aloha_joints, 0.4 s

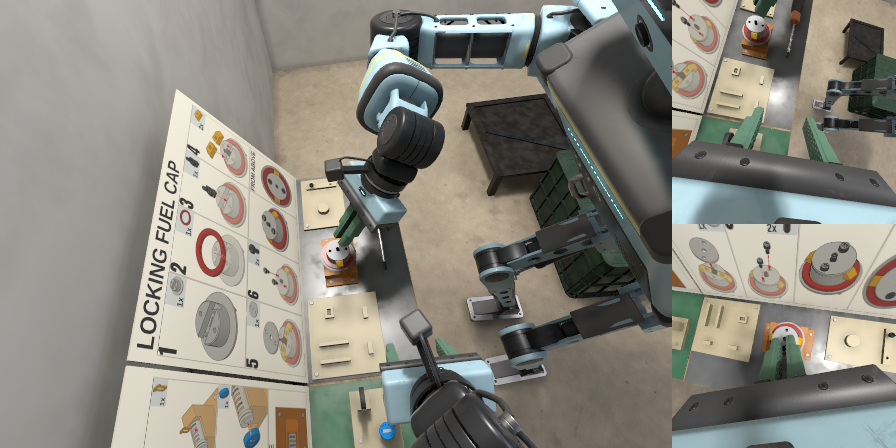R joints 120 22 -79 110 -120 87 65, 549 -10 88, 51 19 -84, 36 -93 1, 8. L joints 108 59 -56 112 -68 84 -37, 474 202 126, -1 -58 -82, -100 1 1, 56. Torso joints 290. Base. Camera 558 311 649, 0 -53 -85, -99 11 -7
[1.891, 1.029, -0.985, 1.959, -1.189, 1.460, -0.645, 0.51, 2.101, 0.387, -1.372, 1.927, -2.097, 1.521, 1.128, 0.07, 0.290, 0.000, 0.000, 0.000]

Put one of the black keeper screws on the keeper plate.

[1.891, 1.029, -0.985, 1.958, -1.188, 1.460, -0.645, 0.51, 2.088, 0.377, -1.377, 1.925, -2.115, 1.506, 1.134, 0.00, 0.290, 0.000, 0.000, 0.000]
